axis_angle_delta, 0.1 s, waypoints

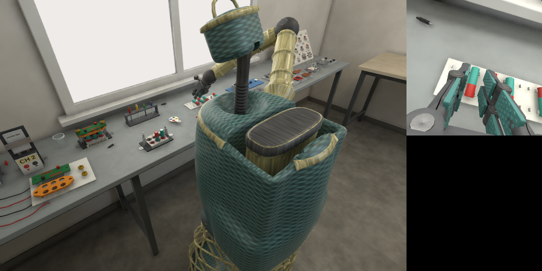R 783 -343 942, 66 -3 -75, -4 -100 0, 25. Base. Camera -427 508 1637, 66 -48 -58, -61 -79 -3

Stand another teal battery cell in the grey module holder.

position: 0.2 -0.5 -1.8; rotation: -0.37 -0.76 -0.53 0.9
base: 0.0 0.0 -0.1
